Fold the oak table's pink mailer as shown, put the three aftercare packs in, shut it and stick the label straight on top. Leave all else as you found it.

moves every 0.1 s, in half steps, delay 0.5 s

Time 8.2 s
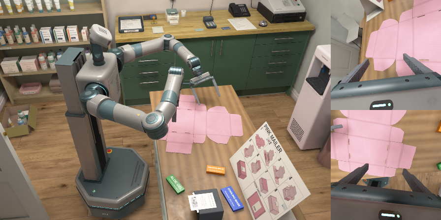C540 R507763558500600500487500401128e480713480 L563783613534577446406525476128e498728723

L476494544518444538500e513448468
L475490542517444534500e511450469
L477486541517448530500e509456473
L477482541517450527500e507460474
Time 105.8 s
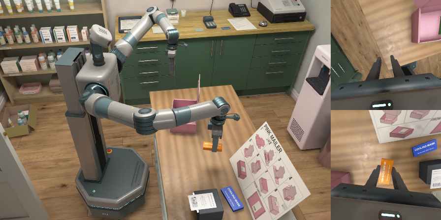C540 R551766499501600500483500401041e469700471 L504756661500600500490500401035e471686739

R370500556501498502500e447496466
R393500584e479490490
R433500613502498503500e524480522
R469500632e563476552
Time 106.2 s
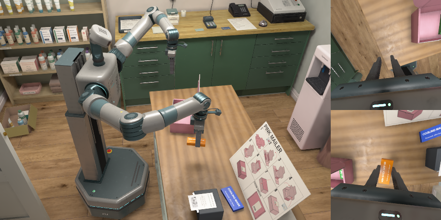C540 R525766504501600500485500401041e455698459 L504756660500600500490500401035e471687739

R499500644501498502500e584468574
R514500649501498502500
R518498648
R521498646
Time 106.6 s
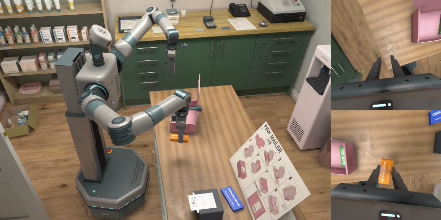C540 R510766515501600500486500401041e448696456 L504756660500600500490500401035e471686739

R521498646502498499500e587480608
R523500645e583478616
R521498646
R520502644
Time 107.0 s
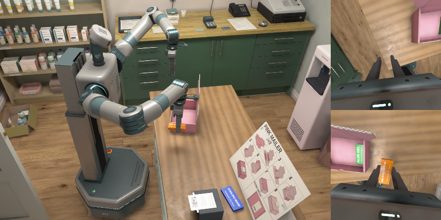C540 R511766538500600500487500401041e462691469 L504756661500600500490500401035e471686739

R509520638502498499500
R497538624e558514603
R492536586e539514570
R492520546e521508539
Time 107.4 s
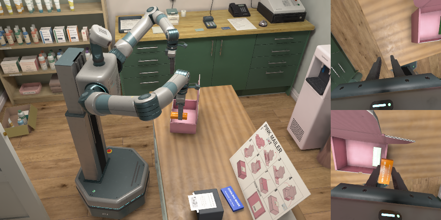C540 R515766562500600500487500401041e476687487 L504756661500600500490500401035e471686739

Re508506512
hold
hold
hold
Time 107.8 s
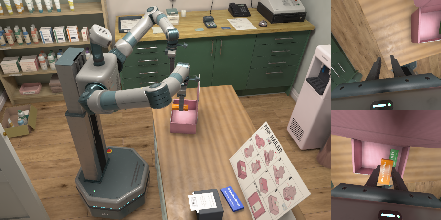C540 R516771584500600500488500401041e486688504 L504756661500600500490500401035e471686739

hold
R521526496
R542554494500498500500
R543582493
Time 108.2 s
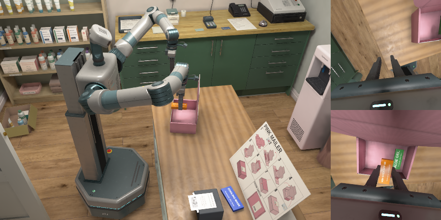C540 R516772584500600500488500401041e487688506 L504756661500600500490500401035e471686739

R528592496e525558512
R509596496e521554510
R499592498e518550510
R497578499
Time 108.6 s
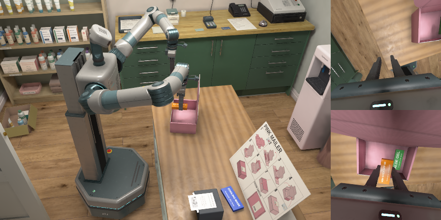C540 R518775584500600500488500401041e488691506 L504756661500600500490500401035e471686739

R497560499
R499536498
hold
hold
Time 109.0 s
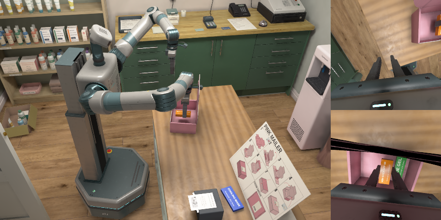C540 R522791584500600500489500401041e491700508 L504756661500600500490500401035e471686739

hold
hold
hold
R496500498500500500507
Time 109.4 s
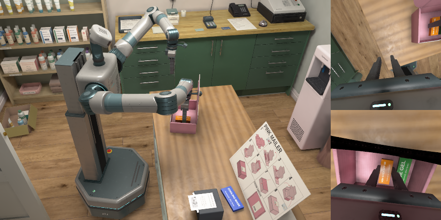C540 R522799584500600500489500401041e493705508 L504756661500600500490500401035e471686739

hold
hold
hold
R497474499
R497430499
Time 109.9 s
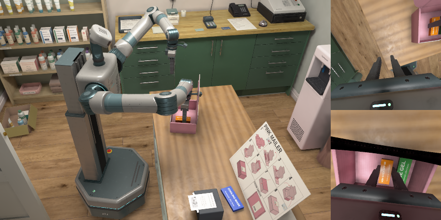C540 R522799584500600500489500401048e493705508 L504756661500600500490500401035e471686739

R496388501
R494362499e475426495
R493362486500508500500e469422489
R494374461500522500500
R490404426500534500500
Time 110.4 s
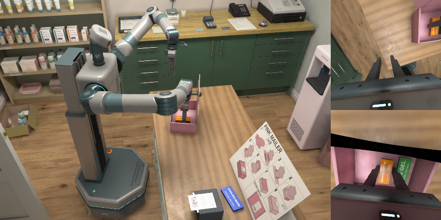C540 R522797584500600500489500401048e492703508 L504756661500600500490500401035e471686739

R485440393500538500500
R476470372501534502500
R470488359500530500500e433498391
R467496359498526501500e429504391
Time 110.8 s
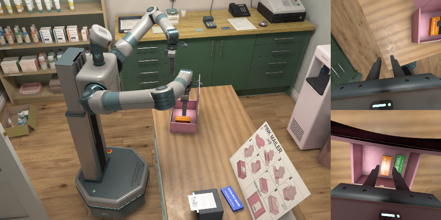C540 R521777583500600500487500401048e487691505 L504756661500600500490500401035e471686739

R466498357498526501500e424506394
R466498360498524501500e421514397
R466498357500524500500e416520400
R465498358500524500500e412522405
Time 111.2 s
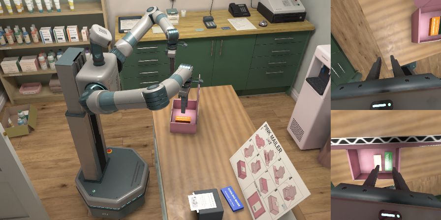C540 R519767567500600501468501405048e478687489 L504756661500600500490500401035e471686739

R465498358500524500500e409524411
R466500360498530501500e410526420
R468500363498538501500e410526428
R472498380498548501500
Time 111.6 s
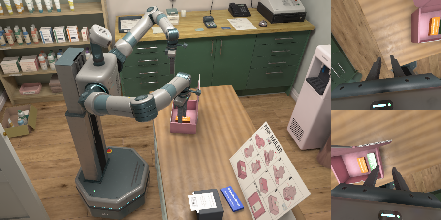C540 R514767544500600500455500411048e464688472 L504756661500600500490500401035e471686739

R478498412498558501500
R487498437498564501500
R497498452498568501500
R508498440500566500500
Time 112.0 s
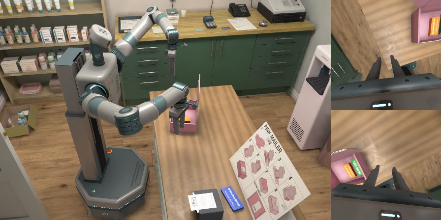C540 R509767521500600501442501419048e449692457 L504756661500600500490500401035e471687739

R519498411500560500500e472510483
R526500383500548500500e471516481
R530498366500538500500e472514483
R531498360499530498500
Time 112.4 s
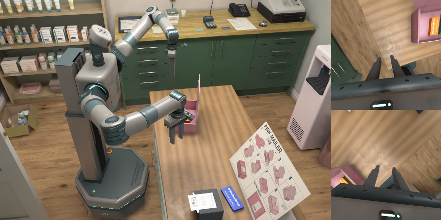C540 R506767506500600500419500441048e440695452 L504756660500600500490500401035e471686739

R531498360499528498500
R531498360497526499500
R531498360497526499500
R532498359497524499500e511508502
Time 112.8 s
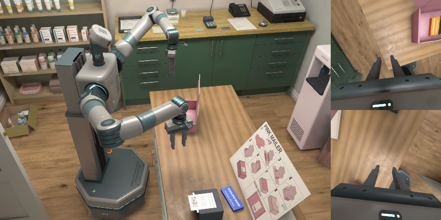C540 R510767492500600501405500470048e435697448 L504756661500600500490500401035e471686739

R532498359497524499500e522504507
R532498359497524499500e529504512
R532498362497526499500e541508516
R529498362497528499500e549510520
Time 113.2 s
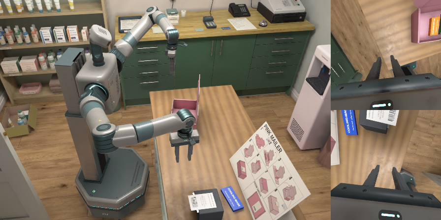C540 R516767466500600501401500488048e433700446 L504756660500600500490500401035e471686739

R524498360497534499500e558510527
R514496383497530499500
R507496426
R503496467496510498500
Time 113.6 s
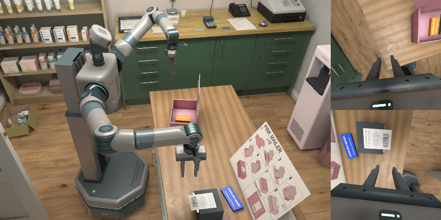C540 R521767443499600501400499502048e436702447 L504756660500600500490500401035e471686739

hold
hold
hold
hold
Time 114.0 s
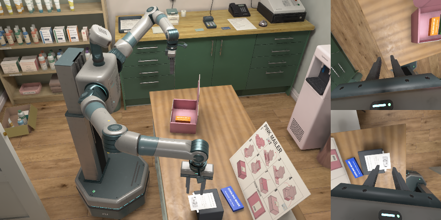C540 R524767424499600501402499518048e444703451 L504756660500600500490500401035e471687739

hold
R499498503
R501498504
hold
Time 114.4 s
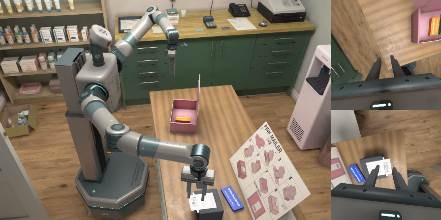C540 R525767422500600500402500520048e444703451 L504756660500600500490500401035e471686739

hold
hold
hold
B499498502
B496491509
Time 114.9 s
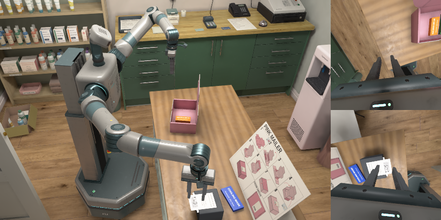C540 R525767423500600500402500520048e444703451 L504756660500600500490500401035e471686739

R497496502 B491480520
B487469531
B483459540
B479451548
B476444555
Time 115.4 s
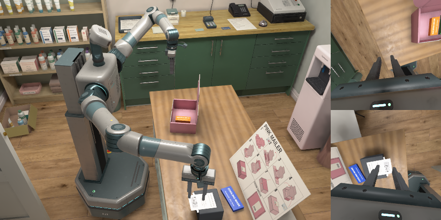C540 R527767424500600499402500518048e444703450 L502756661500600500491500400035e469686739

B475439560
B475436563
B475435564
B475436563
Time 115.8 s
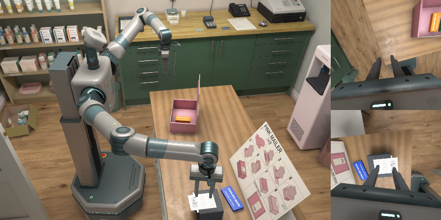C540 R536766425500600500400500508048e452703443 L488756658500600500501500400035e445686732

B476439560
B478444555
B480451548
B483460540
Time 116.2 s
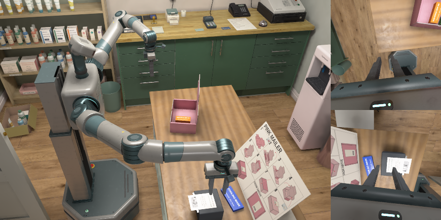C540 R553767430500600500400500490048e467703433 L463756651500600500519500402035e409687716

B486469531
R496496505500500500500 B491479521
B496490511
hold
